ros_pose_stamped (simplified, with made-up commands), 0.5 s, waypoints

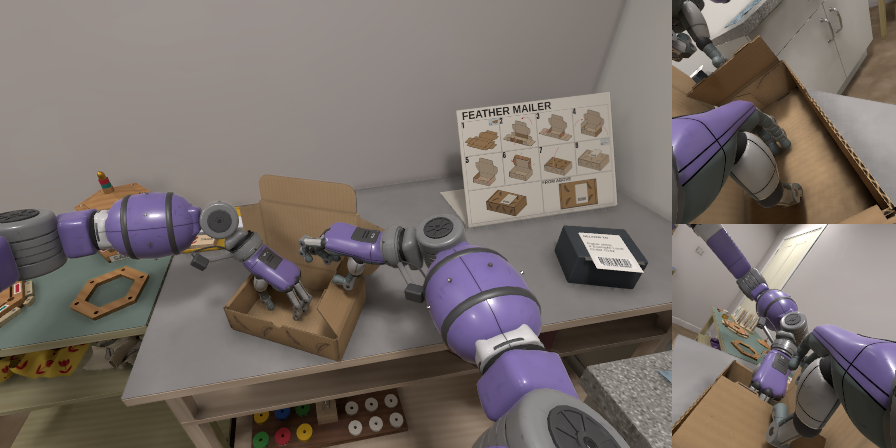R 550 -73 137, -1 60 -80, -1 80 60, 29, tips 15 16 107, 16 78 108, 6 43 74, -10 40 66. L 543 18 17, 0 0 -100, -4 100 0, 46, tips 15 -17 124, 24 -78 125, 6 -78 125, -10 -40 67. Base. Camera 146 -297 558, 75 34 -57, 37 -93 -7
right_pose: {position: {x: 0.5500, y: -0.0727, z: 0.1370}, orientation: {x: 0.007, y: -0.949, z: -0.316, w: 0.001}}
right_gripper: {position: 0.0292}
right_thumb: {thumb_x: 0.0151, thumb_y: 0.0163, thumb_z: 0.1069}
right_index: {index_x: 0.0162, index_y: 0.0777, index_z: 0.1075}
right_middle: {middle_x: 0.0061, middle_y: 0.0433, middle_z: 0.0741}
right_ring: {ring_x: -0.0102, ring_y: 0.0400, ring_z: 0.0660}
left_pose: {position: {x: 0.5430, y: 0.0185, z: 0.0172}, orientation: {x: -0.020, y: 1.000, z: -0.001, w: 0.002}}
left_gripper: {position: 0.0460}
left_thumb: {thumb_x: 0.0152, thumb_y: -0.0166, thumb_z: 0.1236}
left_index: {index_x: 0.0239, index_y: -0.0777, index_z: 0.1252}
left_middle: {middle_x: 0.0062, middle_y: -0.0775, middle_z: 0.1251}
left_ring: {ring_x: -0.0100, ring_y: -0.0398, ring_z: 0.0666}
base: {forward: 0.0000, left: 0.0000, turn_left: 0.000}

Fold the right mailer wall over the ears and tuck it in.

right_pose: {position: {x: 0.5459, y: -0.1677, z: 0.1499}, orientation: {x: 0.002, y: -0.962, z: -0.272, w: 0.002}}
right_gripper: {position: 0.0288}
right_thumb: {thumb_x: 0.0155, thumb_y: 0.0163, thumb_z: 0.1062}
right_index: {index_x: 0.0162, index_y: 0.0777, index_z: 0.1071}
right_middle: {middle_x: 0.0061, middle_y: 0.0440, middle_z: 0.0745}
right_ring: {ring_x: -0.0101, ring_y: 0.0397, ring_z: 0.0665}
left_pose: {position: {x: 0.5421, y: 0.0235, z: 0.0042}, orientation: {x: -0.020, y: 1.000, z: 0.018, w: 0.000}}
left_gripper: {position: 0.0463}
left_thumb: {thumb_x: 0.0152, thumb_y: -0.0156, thumb_z: 0.1246}
left_index: {index_x: 0.0219, index_y: -0.0768, index_z: 0.1253}
left_middle: {middle_x: 0.0064, middle_y: -0.0773, middle_z: 0.1263}
left_ring: {ring_x: -0.0096, ring_y: -0.0397, ring_z: 0.0668}
